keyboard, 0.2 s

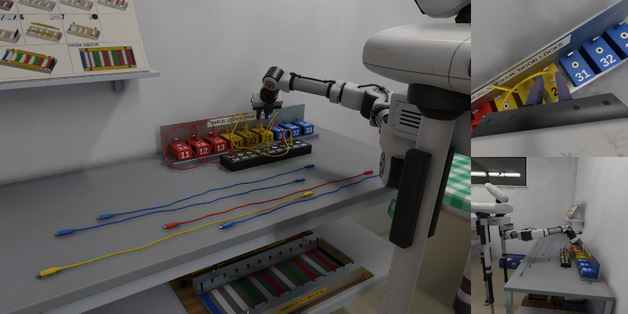R 107 386 1454, -12 77 63, 98 -1 19, 24. Base. Camera 511, 0 36 93, 100 0 0

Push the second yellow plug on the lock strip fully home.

> a1 f6 w5
